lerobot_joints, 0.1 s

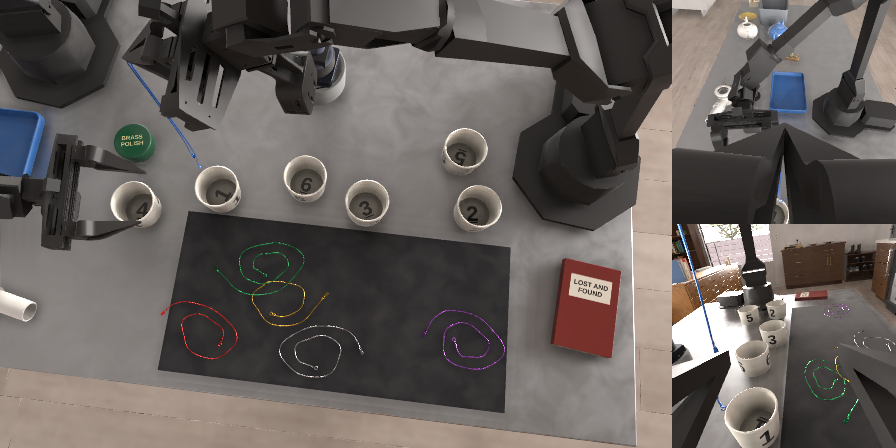R joints 20 9 124 87 77 52, 320 -164 171, -22 96 -19, 98 21 -7, 66. L joints 67 19 46 16 60 163, 241 -91 409, 9 -84 -54, -99 -11 0, 0. Camera 451 153 831, -23 -7 -97, -24 97 -1
{"right_j1.pos": 20.0, "right_j2.pos": 8.7, "right_j3.pos": 124.3, "right_j4.pos": 87.0, "right_j5.pos": 77.4, "right_j6.pos": 52.0, "right_grip.pos": 100, "left_j1.pos": 67.4, "left_j2.pos": 18.6, "left_j3.pos": 46.2, "left_j4.pos": 16.1, "left_j5.pos": 60.0, "left_j6.pos": 162.7, "left_grip.pos": 0}

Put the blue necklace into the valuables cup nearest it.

{"right_j1.pos": 20.0, "right_j2.pos": 8.7, "right_j3.pos": 124.3, "right_j4.pos": 87.0, "right_j5.pos": 77.4, "right_j6.pos": 52.0, "right_grip.pos": 100, "left_j1.pos": 67.4, "left_j2.pos": 17.5, "left_j3.pos": 51.2, "left_j4.pos": 15.6, "left_j5.pos": 58.0, "left_j6.pos": 162.1, "left_grip.pos": 0}
